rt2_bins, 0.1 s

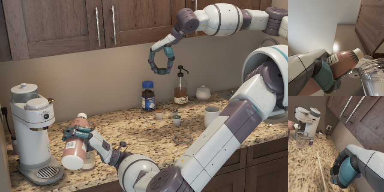R 597 331 358, 1 -1 -100, 70 71 0, 34, tips 23 29 153, 31 83 154, 7 84 155. L 400 813 205, 49 87 0, 34 -19 -92, 40, tips 21 -30 151, 29 -95 152, 5 -85 152. Camera -915 1001 867, 87 -33 -36, -37 -93 -4

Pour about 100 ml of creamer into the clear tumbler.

0 128 128 128 128 128 128 214 128 128 128 128 128 128 128 128 128 128 128 128 128 128 128 202 128 128 128 128 128 128 128 128 128
